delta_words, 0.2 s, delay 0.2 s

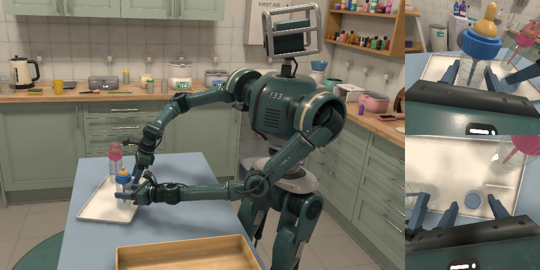R -248 713 1363, -34 94 -8, -22 0 98, 68. L -271 704 1232, -92 17 34, 35 0 94, 56. Base. Camera 774, 1 35 94, 100 -4 0

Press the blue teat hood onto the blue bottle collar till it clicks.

R down 36 away 1 close 40 L right 0 close 5
